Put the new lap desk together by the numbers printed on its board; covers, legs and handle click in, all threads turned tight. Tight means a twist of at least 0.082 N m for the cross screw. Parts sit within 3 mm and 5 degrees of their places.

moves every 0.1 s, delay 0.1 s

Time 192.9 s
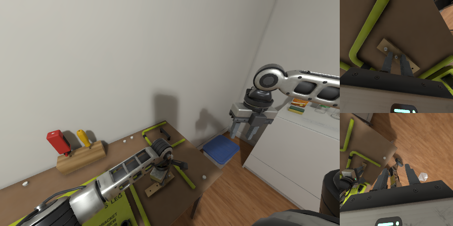C534 R564578324500600500599500490046e619529277 L493637314500600500458500409022e441581264 E474534

hold
hold
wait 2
L500489500
L499479498500502500500
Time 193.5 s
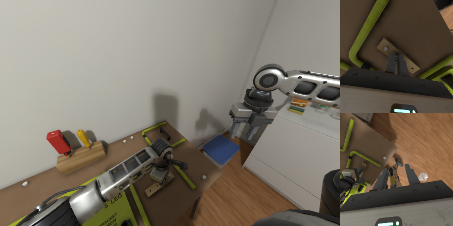C534 R564578324500600500599500490046e619529277 L493636314500600500458500409008e440580264 E475534

L492476491500513500500
L485478482499526500500
L479484475499534500500
L475490471499538501500
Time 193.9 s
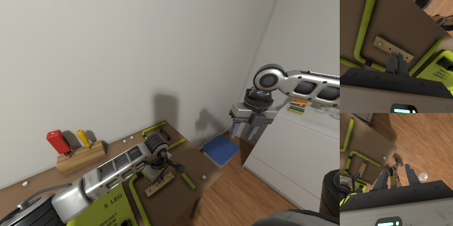C534 R564578324500600500599500490046e619529277 L489627308500600500436500423008e434578264 E475534

L473494469499539501500
L473495469499539500500
L473496468499540500500
L473495468500540501500
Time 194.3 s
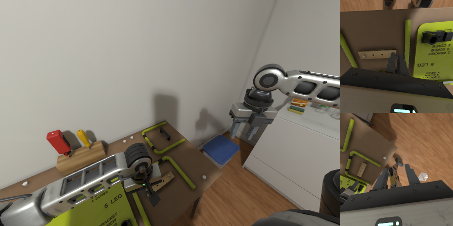C534 R564578324500600500599500490046e619529277 L477624295500600500404500472008e417576259 E474534

L473495468500539501500
L474496469499539501500
L474498469499539501500
L475501470500539500500
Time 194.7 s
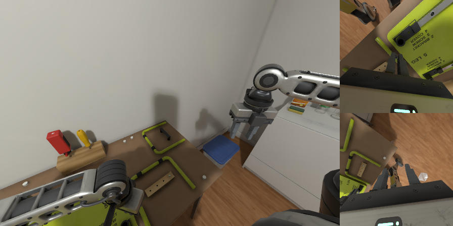C534 R565578324500600500599500490046e619529277 L465622281498600501405498531008e402570251 E475534

L478509474500537500500
L482517480500532500500
L490522489500522500500
L497522496500512500500
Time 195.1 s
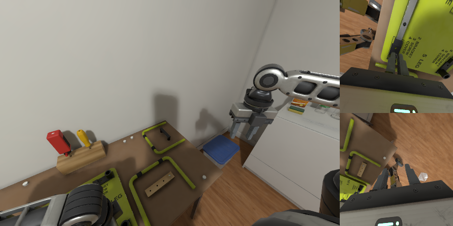C534 R565578324500600500599500490046e619529277 L456627271499600502433498574008e391566241 E474534

L500514500
L500505500500501500500
hold
hold
